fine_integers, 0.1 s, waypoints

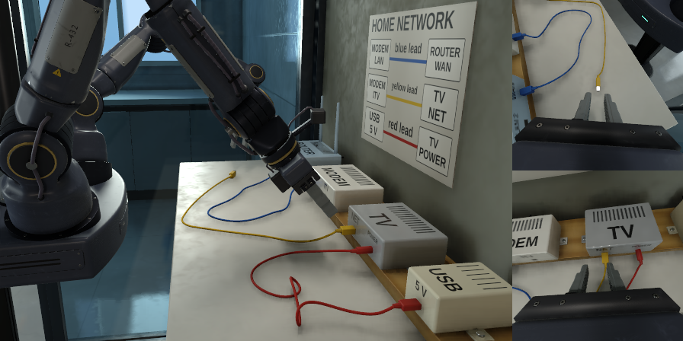R 546 -263 85, 64 -3 -77, -8 -100 -3, 34. L 487 262 85, -29 -53 -80, -85 52 -4, 24. Base. Camera 252 -972 372, 22 93 -28, 97 -22 0
54647,-26320,8503,29508,-1359,10606,3375,48656,26171,8466,12352,-22368,4689,2380,0,0,0

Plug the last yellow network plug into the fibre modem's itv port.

49713,-21573,12372,29393,-1163,10546,3480,48799,26917,6883,13057,-22039,4421,2380,-30,-46,7
